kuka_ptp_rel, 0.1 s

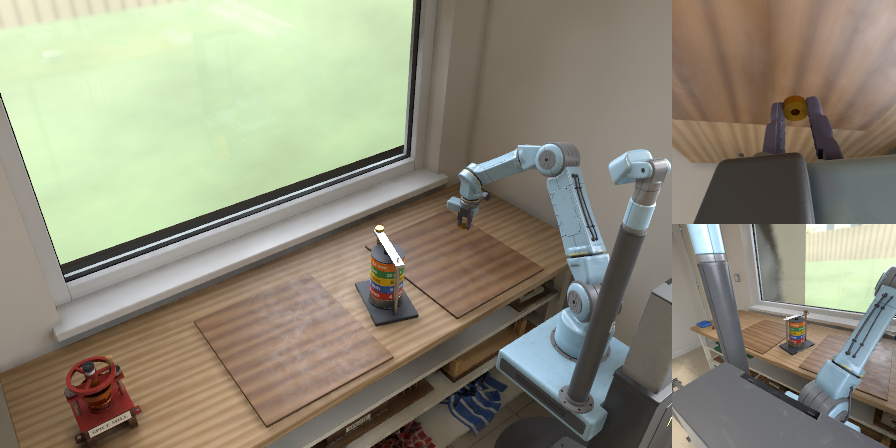R joints 23 40 25 94 -36 60 -115, 601 -69 76, -1 0 -100, 95 31 -1, 23. Torso joints 464. Base. Camera -533 1281 1241, 68 -47 -56, -57 -82 -1

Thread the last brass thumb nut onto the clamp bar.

PTP_REL {A1 -1.04, A2 -1.40, A3 1.31, A4 1.24, A5 -0.34, A6 0.70, A7 -1.52}
GRIP(0.0)
